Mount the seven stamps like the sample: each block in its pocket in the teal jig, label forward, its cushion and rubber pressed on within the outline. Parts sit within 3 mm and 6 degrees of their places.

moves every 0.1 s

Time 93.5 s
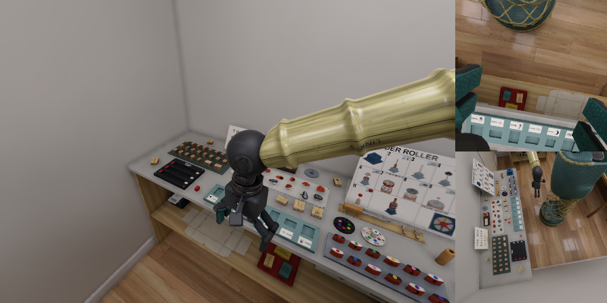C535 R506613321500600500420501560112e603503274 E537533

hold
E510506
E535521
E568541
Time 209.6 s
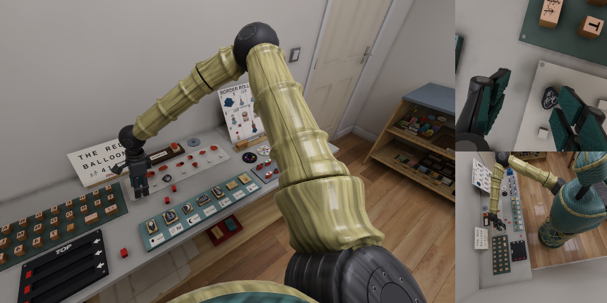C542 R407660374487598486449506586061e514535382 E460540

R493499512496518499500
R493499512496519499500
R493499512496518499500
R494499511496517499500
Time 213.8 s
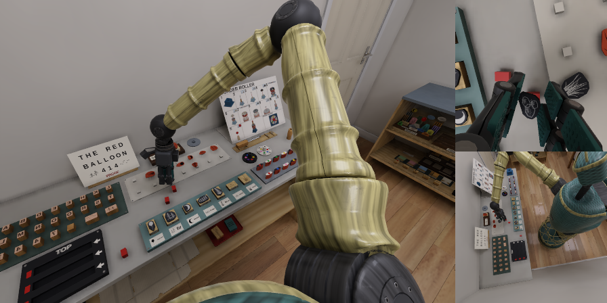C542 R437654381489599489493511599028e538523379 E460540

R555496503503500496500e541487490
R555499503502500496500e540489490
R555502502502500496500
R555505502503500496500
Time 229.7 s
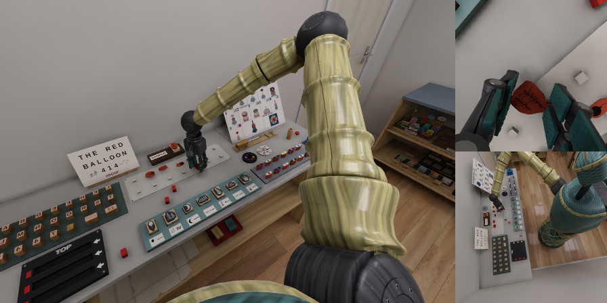C542 R462662404500600501411500545043e552528380 E460540

R482499448
R482500447
R483500447e473485495
R483500448e470485494
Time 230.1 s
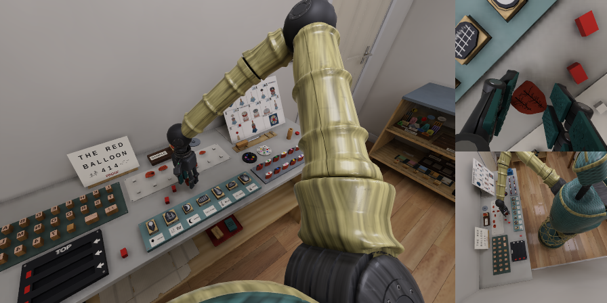C542 R454662382500600501411500545043e541522378 E460540

R482500447e468486493
R482500447
R482499447
R483498450
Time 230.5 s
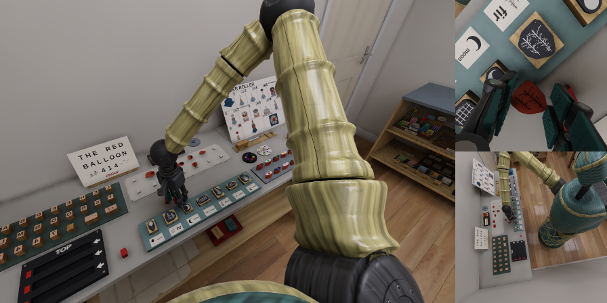C542 R446662359501600501411500545043e526516374 E460540

R487498459
R491499470
R495500485
R498500495
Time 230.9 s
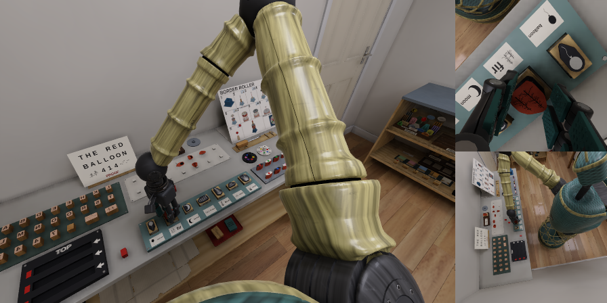C542 R442661346501600501411500545043e516513372 E460540

hold
hold
R500504501
R500508501500500500508
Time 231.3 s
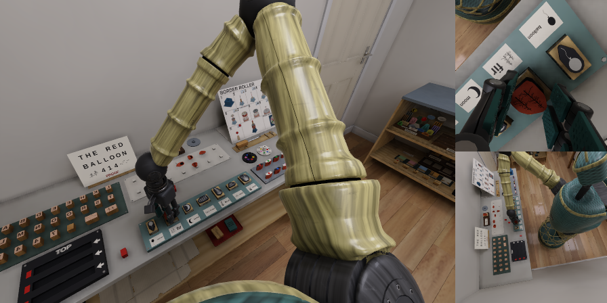C542 R442662346500600500411500545043e516513372 E460540

R500509501
R499506500
hold
R500500500500499500510
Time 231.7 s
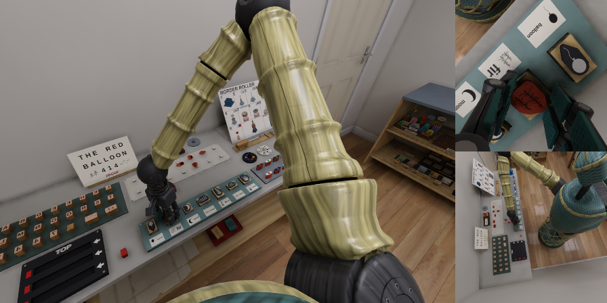C542 R442665346500600500411500545043e514515373 E460540

R500500500500499500504
R500499500
R501495501
R501490502
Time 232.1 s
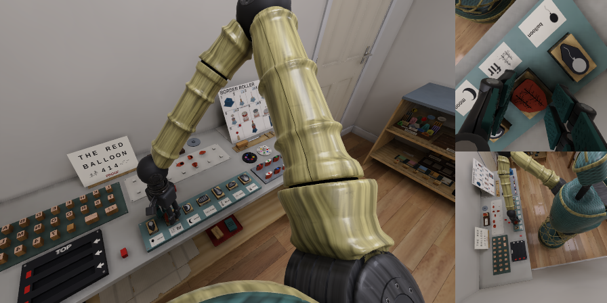C542 R442664346500600500410500545047e515515372 E460540

R501492502
hold
hold
R500500500500500500477
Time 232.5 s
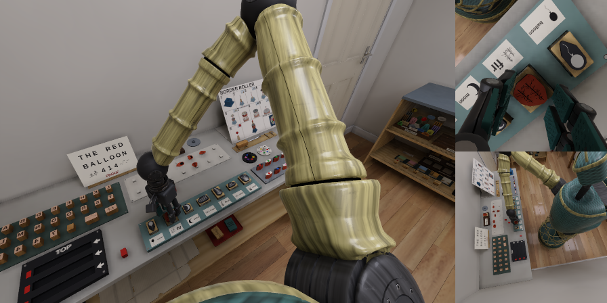C542 R442662346500600500410500544047e517514372 E460540

hold
hold
hold
R499501499
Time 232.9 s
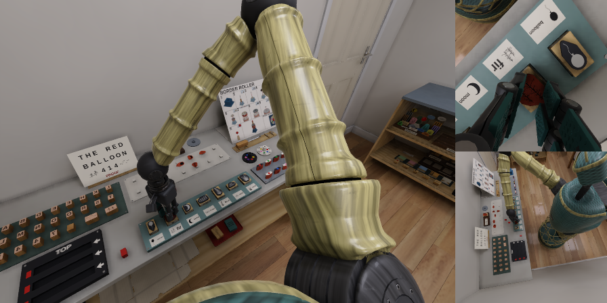C542 R442662347500600500410500544024e517514372 E460540

R499503499
R500505500
R500505500
R500504500
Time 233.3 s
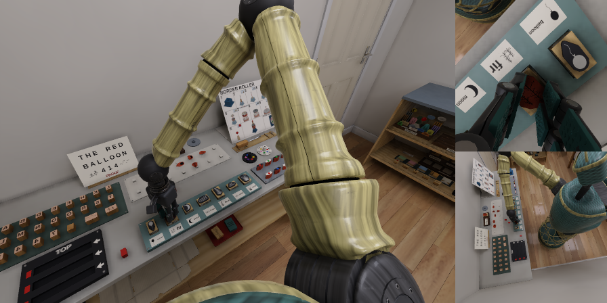C542 R442664346500600500410500545025e516515373 E460540

R500503500
R500505500
hold
hold
R500498500
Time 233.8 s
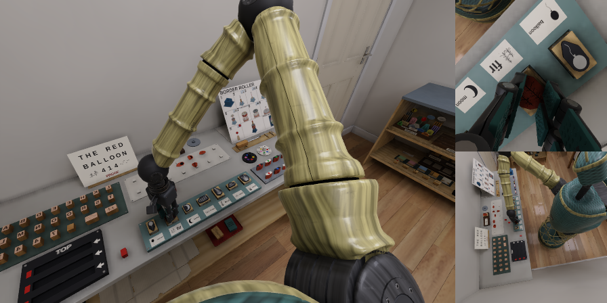C542 R442664347500600500410500545024e516515373 E460540

R499492502
R495491513500495500500
R491493525500488500537
R488497535500484500500e511512509
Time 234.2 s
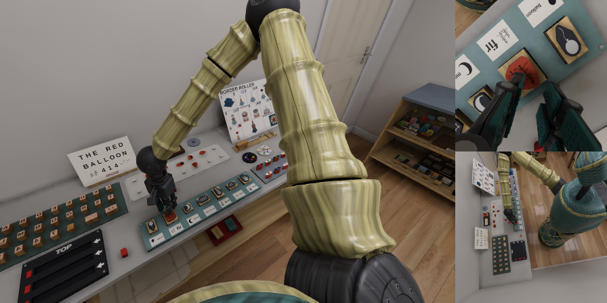C542 R439661354500600500406500534034e520516374 E460540

R486498540500483500500e510514510
R485498541500482500500e509517510
R485498541500481500500
R485499541501481500500
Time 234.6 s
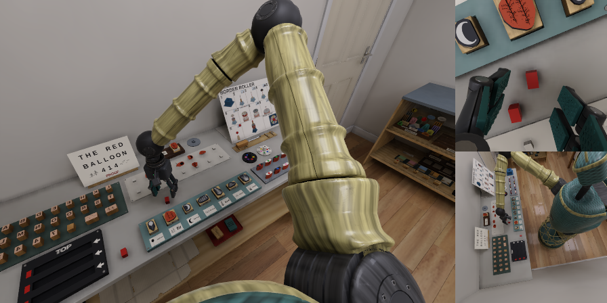C542 R433660372501600499400501507061e524523379 E460540

R485499542501481500500
R485500541501481500500
R485501541500481501500
R486502540500482501500
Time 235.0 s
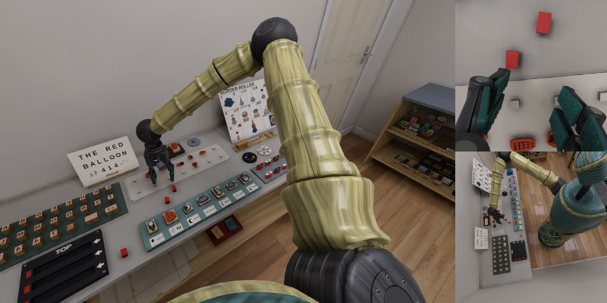C542 R427660390501600499402500478061e525532383 E460540

R486502541501482500500
R485503541501481500500
R485504539501482501500e489517505
R488505532501486501500e490514504
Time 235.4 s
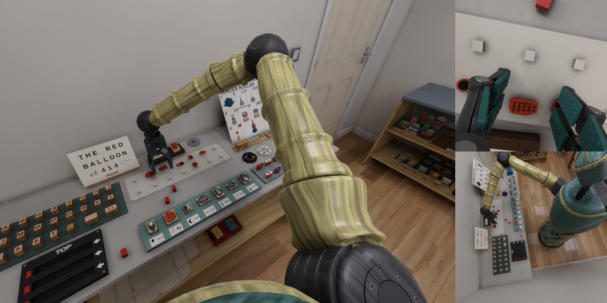C542 R421662408500600499412500453061e522541386 E460540

R492505522501490500500
R495503511501494500500
hold
hold
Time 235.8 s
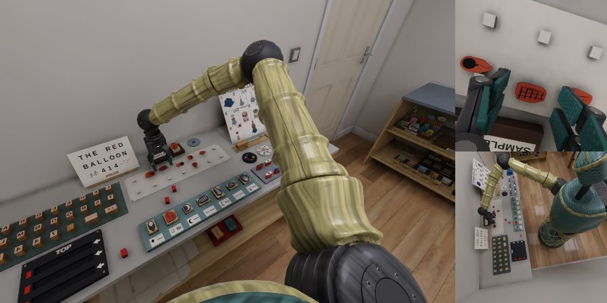C542 R419663412501600500416500446062e520545387 E460540

hold
R500509499500500500492
R500517499
R500516499
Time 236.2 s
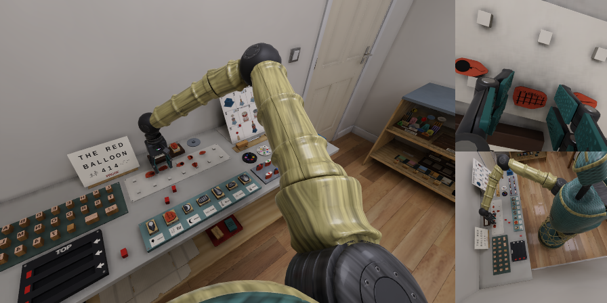C542 R419668412501600500416500446054e519547387 E460540

R500509499
R500503499
hold
hold
R500500499500500500483
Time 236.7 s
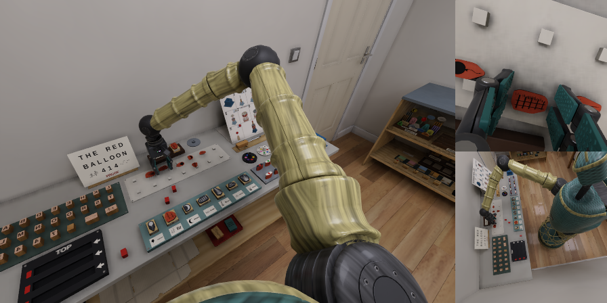C542 R419669412501600500416500446054e518548387 E460540

hold
hold
hold
R500499500
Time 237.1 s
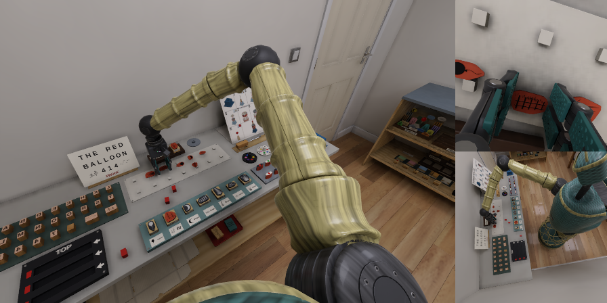C542 R419670412501600500416500446043e518548387 E460540

R500493500
R501486498
R511484489
R523487478
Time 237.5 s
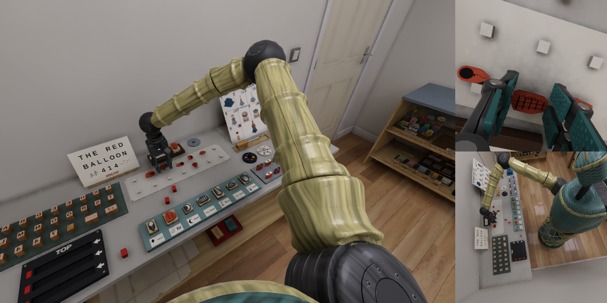C542 R423665409501600500416500446043e522545387 E460540

R533490470
R537492467500499500500e534481495
R539495465
R539497464
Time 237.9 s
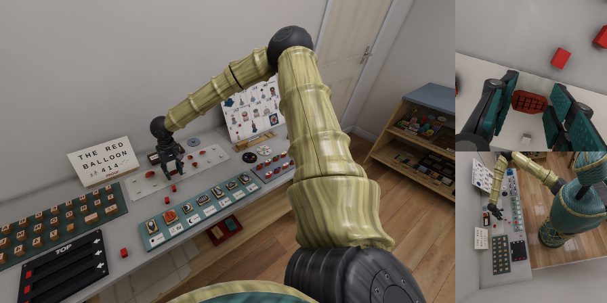C542 R439661394500600501416500446043e536537385 E460540

R540499463
R540500464
R539500464
R539500464
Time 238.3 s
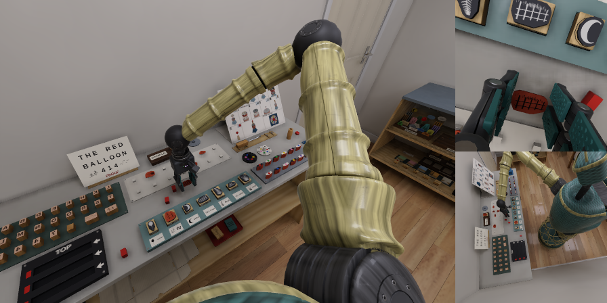C542 R456661378500600501416500446043e552533382 E460540

R540501464
R539501465499499499500
R531500472
R522499480
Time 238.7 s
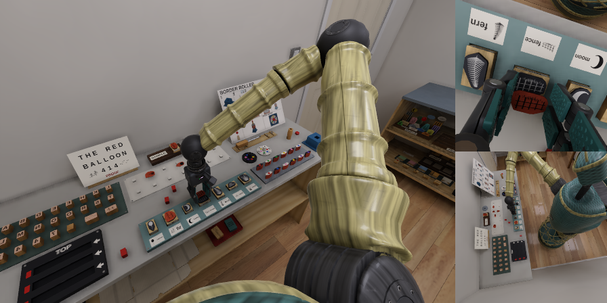C542 R470661365500600500416500445043e566533379 E460540

R511500489
R503500496
hold
hold
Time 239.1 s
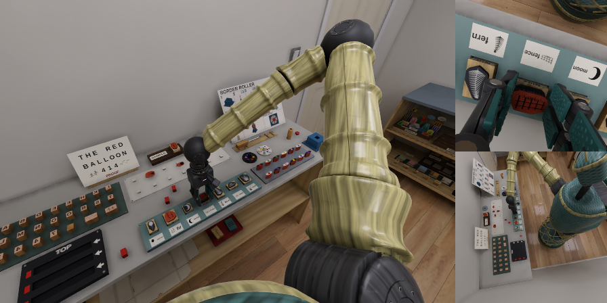C542 R472661363501600499416500445043e569533378 E460540

R500505500
R501509500500501500508
R500509500
R500506500
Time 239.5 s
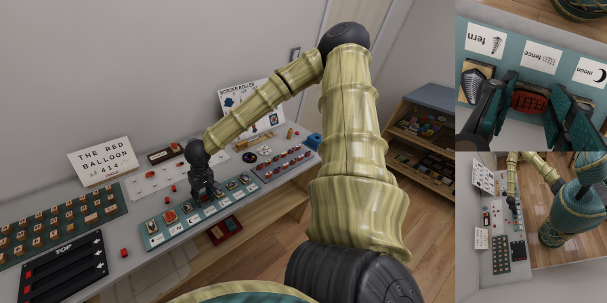C542 R473664363501600499416500446043e567534379 E460540

hold
R500500500500500500510
R499500500500500500504
R499499500
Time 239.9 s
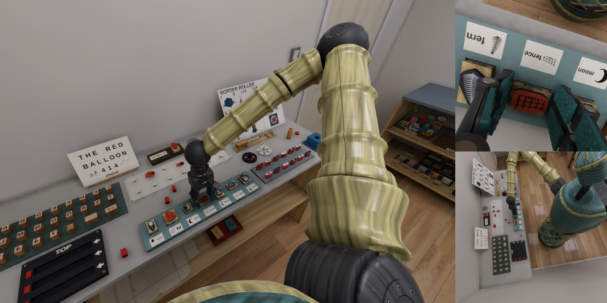C542 R472665363501600499416500446048e567535379 E460540

R498495502
R496490505
R497492504
hold
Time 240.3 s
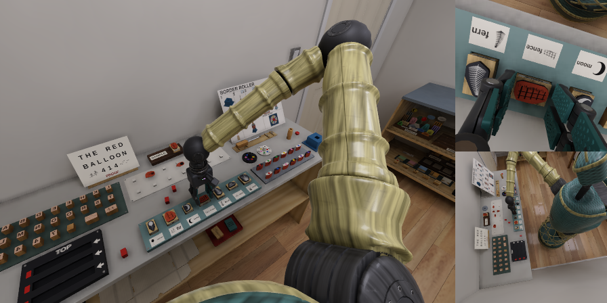C542 R472662365501600499416500446047e568533379 E460540

hold
R500500500501500500476
hold
R499499499
hold
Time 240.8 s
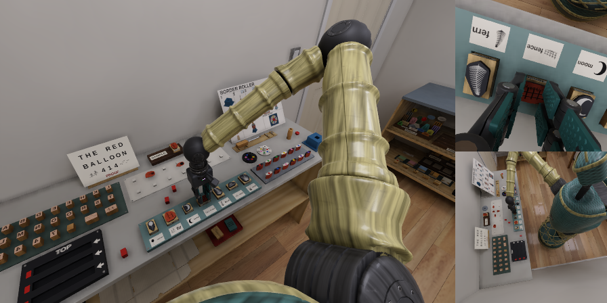C542 R472662365500600500416500446023e567533379 E460540

hold
R500503500
R500505500
R500505499
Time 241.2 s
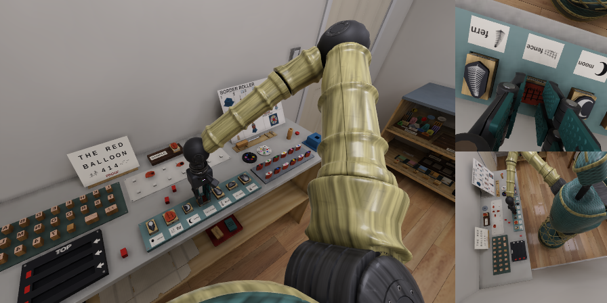C542 R471663365501600500416501446023e567534379 E460540

R500504499
R500504499
R500505500
hold
hold
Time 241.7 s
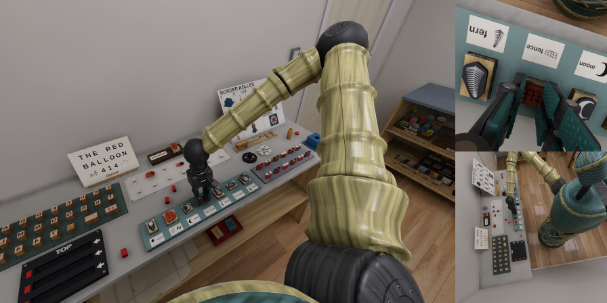C542 R471664365500600500416501446023e566534380 E460540

R500499500
R499493500
R497491503500505501500
R496494506501511501537
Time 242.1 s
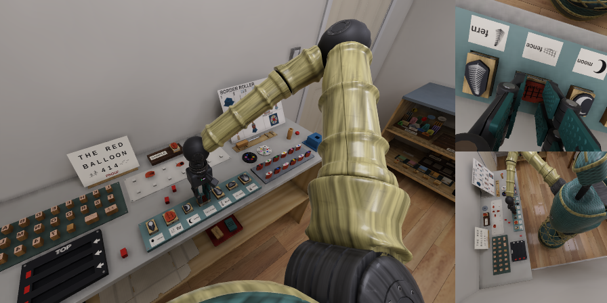C542 R471662366500600500414500448023e567533379 E460540

R494497510502516501500
R492499511502518502500
R492499511502518502500
R493498511501518502500
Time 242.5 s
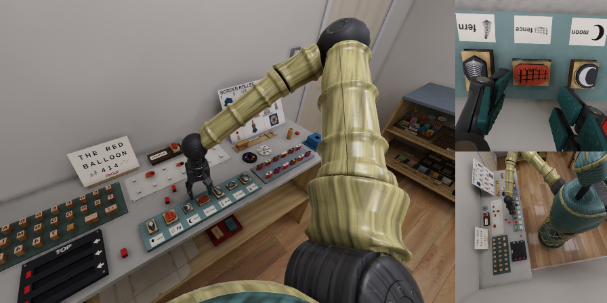C542 R468661370498600503404499472060e566532379 E460540

R493498511501518502500
R493499511502518502500
R493499512502518503500
R493499511501518503500
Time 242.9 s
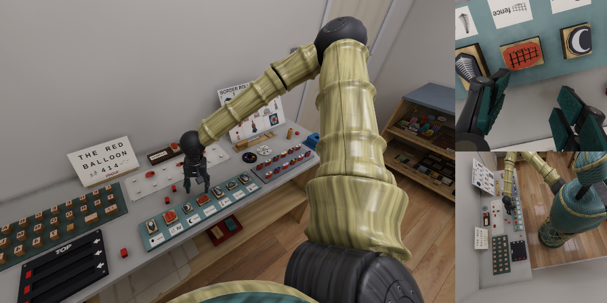C542 R465661376496600506400496499060e565532379 E460540

R493499511501518503500
R492499511502518503500
R492499511501518503500
R493499511501518503500
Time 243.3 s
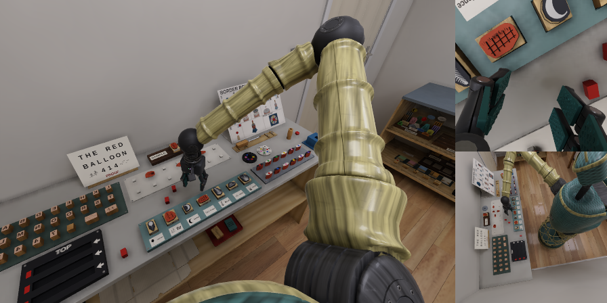C542 R462660381494599509404491526060e563532379 E460540

R493499511501518503500
R493500511501518504500
R493500511501518504500
R493499511500518504500
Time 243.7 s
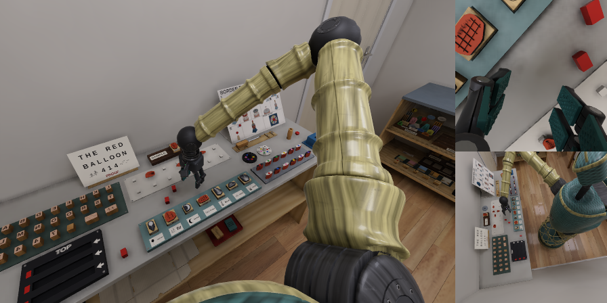C542 R459660386491599512415486552060e561532380 E460540

R493499511500518504500
R493499511500517504500e499504502
R492499511500517504500e498504502
R492500511501518504500e497503502
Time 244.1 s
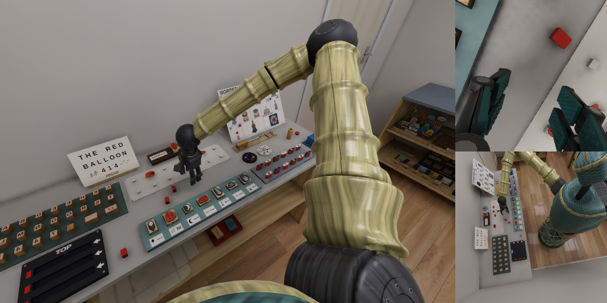C542 R456660391489598515433482572060e560533380 E460540

R493500511501518504500e497503502
R493500511500518505500e498503502
R493499511500518505500
R493499511500517505500
